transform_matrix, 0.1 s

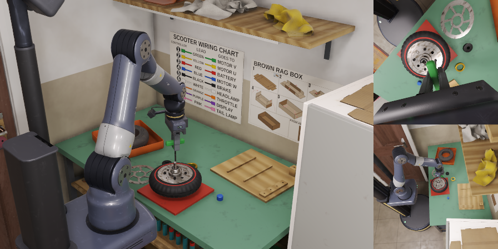R 449 130 182, 1 0 -100, 43 90 1, 15. Base. Camera -595 -1011 1060, 62 64 -45, 72 -70 -1
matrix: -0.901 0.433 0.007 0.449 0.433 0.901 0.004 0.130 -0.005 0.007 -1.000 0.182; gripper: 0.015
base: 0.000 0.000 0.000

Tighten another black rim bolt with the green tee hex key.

matrix: -0.701 0.713 0.007 0.449 0.713 0.701 0.000 0.129 -0.005 0.005 -1.000 0.181; gripper: 0.000
